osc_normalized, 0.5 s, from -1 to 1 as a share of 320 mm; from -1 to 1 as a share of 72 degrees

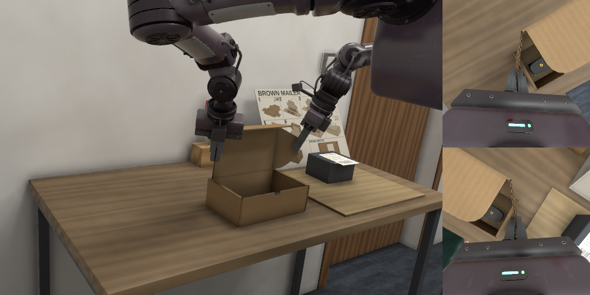R 522 -150 166, 31 21 -93, 59 -81 2, 2. L 516 138 166, 33 -20 -92, -56 -83 -2, 2. Base. Camera -344 747 487, 78 -57 -27, -56 -82 10

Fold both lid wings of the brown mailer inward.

[-0.080, 0.114, -0.049, 0.067, -0.152, -0.485, 1.00, -0.074, -0.120, -0.051, -0.066, -0.155, 0.494, 1.00, 0.000, 0.000, 0.000]
